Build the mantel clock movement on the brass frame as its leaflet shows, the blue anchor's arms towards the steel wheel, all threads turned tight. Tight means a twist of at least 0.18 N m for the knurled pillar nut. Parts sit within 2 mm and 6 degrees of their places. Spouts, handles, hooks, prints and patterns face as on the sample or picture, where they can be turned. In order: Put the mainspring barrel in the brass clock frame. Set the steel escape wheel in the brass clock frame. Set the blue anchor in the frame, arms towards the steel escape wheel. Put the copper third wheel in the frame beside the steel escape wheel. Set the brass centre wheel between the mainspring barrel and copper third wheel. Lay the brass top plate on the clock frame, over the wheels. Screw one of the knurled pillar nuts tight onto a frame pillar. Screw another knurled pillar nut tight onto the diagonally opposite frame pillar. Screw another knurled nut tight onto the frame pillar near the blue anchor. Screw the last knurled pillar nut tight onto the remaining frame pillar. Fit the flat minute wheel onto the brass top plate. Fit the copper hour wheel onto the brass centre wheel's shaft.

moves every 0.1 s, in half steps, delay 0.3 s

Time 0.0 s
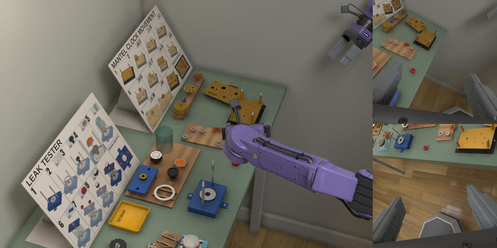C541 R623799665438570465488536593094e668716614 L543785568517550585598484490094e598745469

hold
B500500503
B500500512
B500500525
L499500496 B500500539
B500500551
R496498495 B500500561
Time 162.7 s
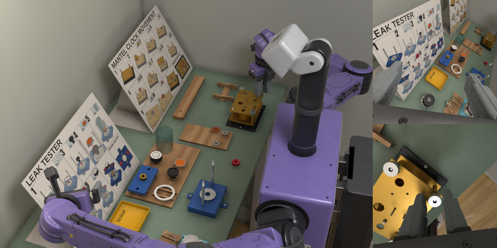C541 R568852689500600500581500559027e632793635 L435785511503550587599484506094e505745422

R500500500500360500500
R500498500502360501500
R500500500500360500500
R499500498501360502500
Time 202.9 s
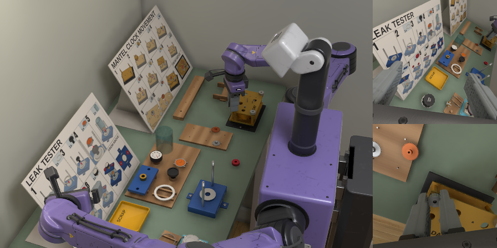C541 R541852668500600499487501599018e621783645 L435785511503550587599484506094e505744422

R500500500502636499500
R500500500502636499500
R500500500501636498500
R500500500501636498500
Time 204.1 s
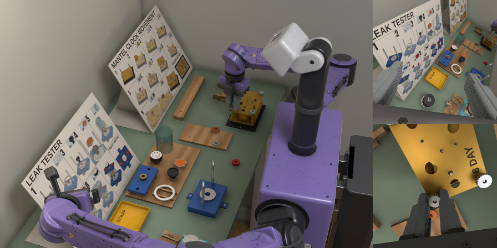C541 R541852668500600500576500435018e621793643 L435785511503550587599484506094e505744422

R499500498499636498500
R499500498500630500500
R499500498500592500500
R499500498500550500500
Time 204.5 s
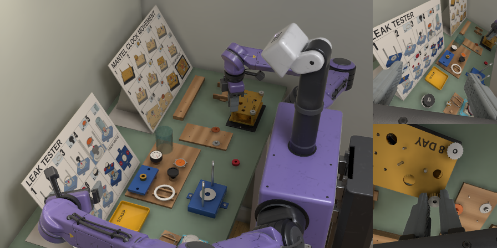C541 R541852668501600500507500400018e621797643 L435785511503550587599484506094e505745422

hold
hold
hold
R499500498500498500510
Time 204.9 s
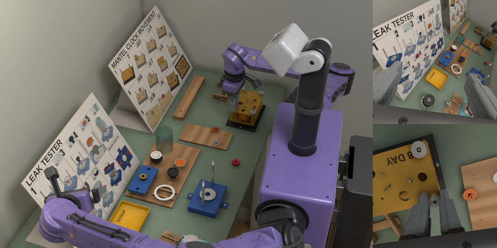C541 R541852668501600500457500410018e621801642 L435785511503550587599484506094e505745422

R499500498500498500509
hold
hold
R500500500500492500500
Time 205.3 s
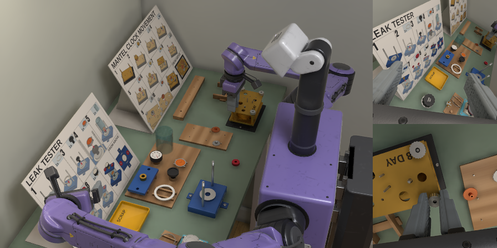C541 R541852668501600500457500410027e621801642 L435785511503550587599484506094e505745422

R501500502498454501500
R501500502498412501500
R500500500498380501500
R500498500501368502500
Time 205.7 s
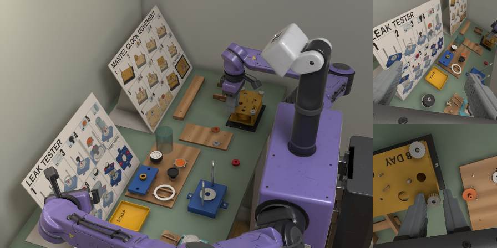C541 R541852668501600500459500409027e621801642 L435785511503550587599484506094e505745422

R500498500501364502500
R500498500501364502500
R500500500500364500500
R500500500498364501500
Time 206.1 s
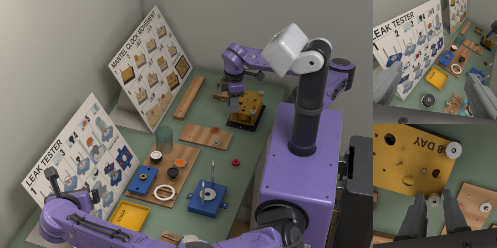C541 R541852668500600499525499403027e621797643 L434785511503550587599484506094e505745422

R500500500498362501500
R500500500499362502500
R500500500501364502500
R500500500501364502500e499472504
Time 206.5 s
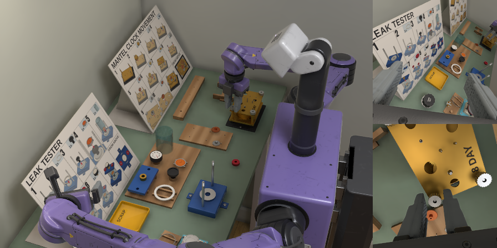C541 R541852668501600499587499451027e621793644 L435785511503550587599484506094e505745422

R500500500500364500500
R500500500498364501500
R500498500498364501500
R500500500499364502500
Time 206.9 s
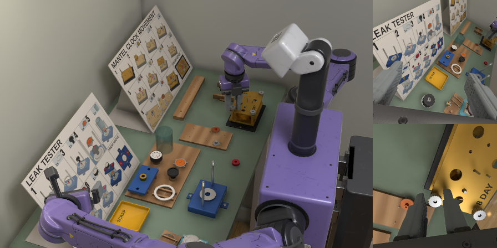C541 R541852668500600500596500528027e621789644 L435785511503550587599484506094e505745422

R502500499501362502500
R502500499501362502500
R500498500500364500500
R500500500498364501500
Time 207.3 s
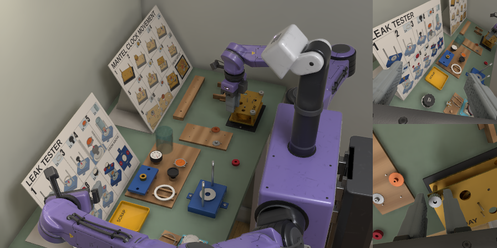C541 R541852668500600499546500589027e621785645 L434785511503550587599484506094e505745422

R500500500498364501500e495482506
R500500500498364501500
R500500500501364502500
R500500500499364502500
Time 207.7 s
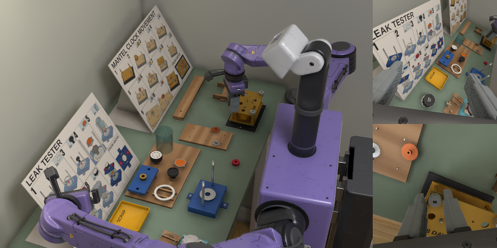C541 R541852668501600499459501591027e620783645 L434785511503550587599484506094e505745422

R500500500498364501500
R500498500500364500500
R500500500500362500500e498480501
R500500500500370500500
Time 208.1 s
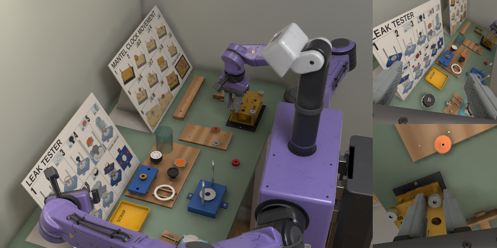C541 R541852668500600499410500543027e620780645 L435785511503550587599484506094e505744422

R500500500498408501500
R500498500500452500500
R500500500500484500500
hold
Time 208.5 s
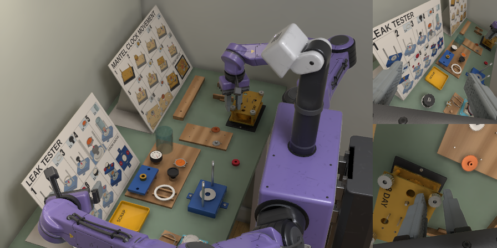C541 R541852668501600500406501467027e620778646 L435785511503550587599484506094e505745422

hold
R500500500500500500473
hold
hold
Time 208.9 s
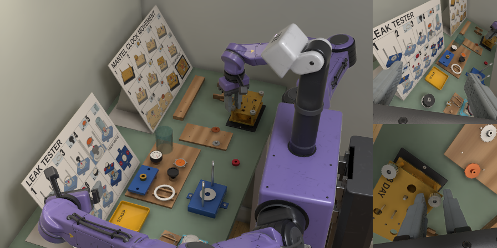C541 R541852668501600500411500455027e619777646 L435785511503550587599484506094e505745422

hold
R499500498500508500500
R499500498500544500500
R499500498500586500500
R499500498500618500500
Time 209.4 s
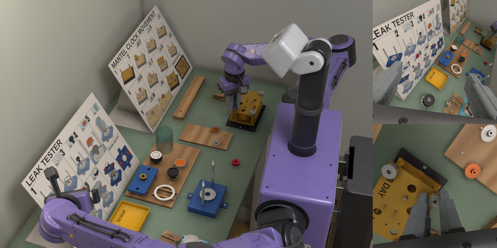C541 R541852668501600500411501455018e619777646 L435785511503550587599484506094e505745422

R499498498500630500500
R499498498500632500500
R499498498502632499500e500510500
R499498498501632498500
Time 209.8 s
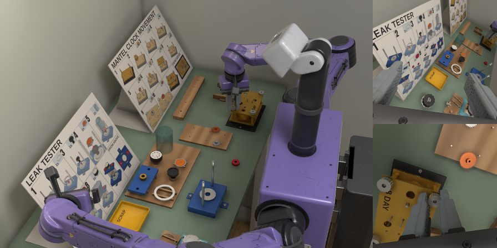C541 R541852668500600500400500492018e620779646 L435785511503550587599484506094e505745422

R499498498501632498500
R499498498499634498500
R499498498500634500500
R499498498500634500500
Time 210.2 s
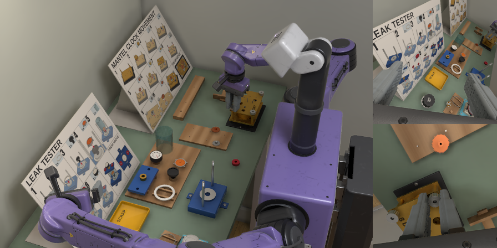C541 R541852668500600500423500564018e620781645 L435785511503550587599484506094e505744422

R499498498500632500500e500508500
R499498498499632498500
R499498498501632498500
R500498500501634498500
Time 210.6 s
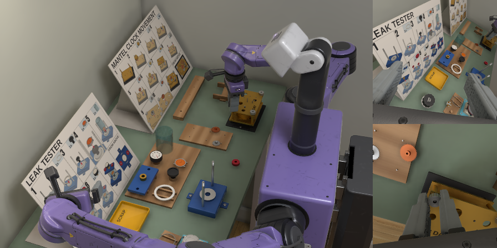C541 R541852668500600500491501600018e621784645 L435785511503550587599484506094e505744422

R500498500501634498500
R500498500501632498500
R500498500501632498500
R500498500501632498500
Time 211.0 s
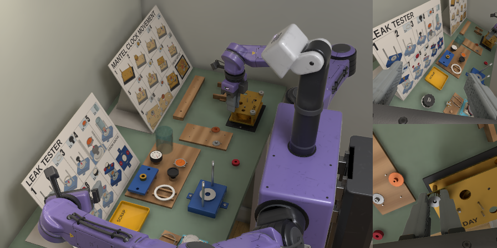C541 R541852668500600499564500577018e621785645 L435785511503550587599484506094e505745422

R500498500501634498500
R500498500501634498500
R500498500501632498500
R500498500501632498500
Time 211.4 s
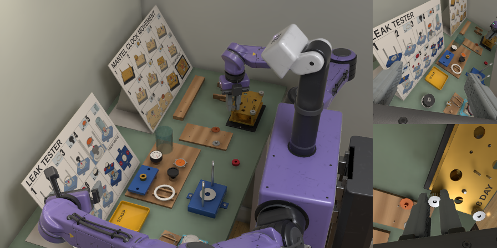C541 R541852668500600499599500510018e621789644 L435785511503550587599484506094e505745422

R500498500499632498500
R499498498499634498500e499520496
R499498498499634498500
R499498498499634498500
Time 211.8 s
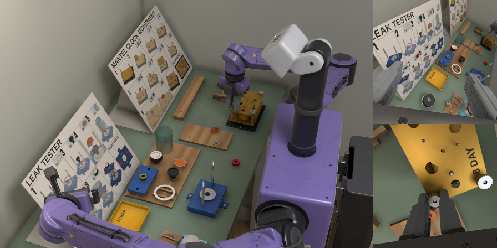C541 R541852668500600500578500437018e622793644 L434785511503550587599484506094e505745422

R499498498499626498500
R499498498500592500500
R501498498500550500500
hold
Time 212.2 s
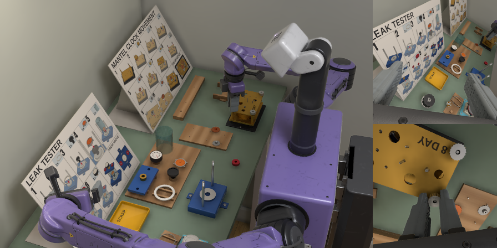C541 R541852668500600500512500401019e621797643 L435785511503550587599484506094e505744422

R501498498
hold
R501498498498510501500
R501498498500546500500
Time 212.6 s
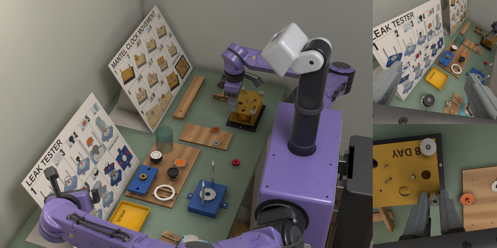C541 R541852669500600500473500404018e621800642 L434785511503550587599484506094e505744422

R501498498499586498500
R501498498499606498500e491542490
R502498499499608498500e481582476
R500500500500592500500e470606467
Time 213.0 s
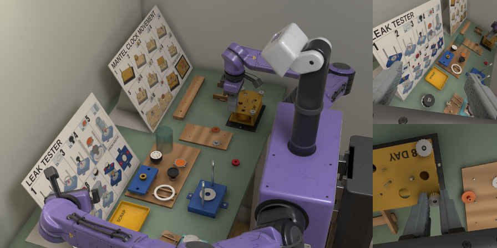C541 R541852669500600500454500411019e621801642 L435785511503550587599484506094e505744422

R498500499500562500500
hold
hold
R498500501501502502500
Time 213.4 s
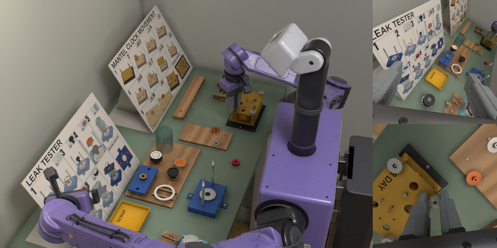C541 R541852668501600499414501449019e617815638 L434785511503550587599484506094e505745422

hold
hold
R498500501501500502510
R498500501500500500508
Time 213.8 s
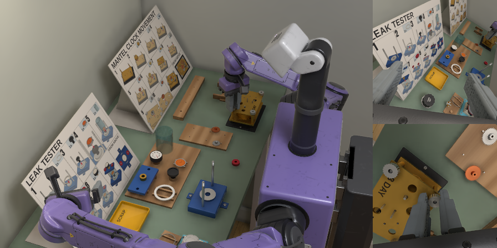C541 R541852668501600499412501452018e616816638 L435785511503550587599484506094e505745422

hold
hold
R500496500
R500486500
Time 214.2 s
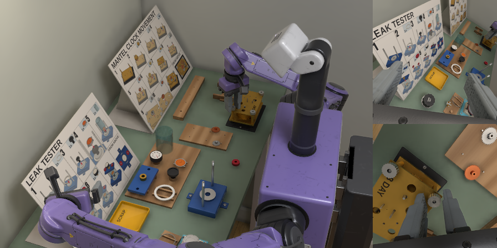C541 R541852668501600500412500452026e616816637 L434785511503550587599484506094e505745422

R499472498501498502500
R496454493501492502500
R491444484500482500518
R486454475500470500500
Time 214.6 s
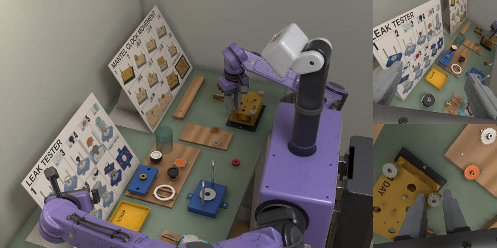C541 R541850668501600500412500452026e616816638 L435785511503550587599484506094e505745422

R482472468500462500500
R479490464500456500500
R479500464500456500500
R479506464500454500500
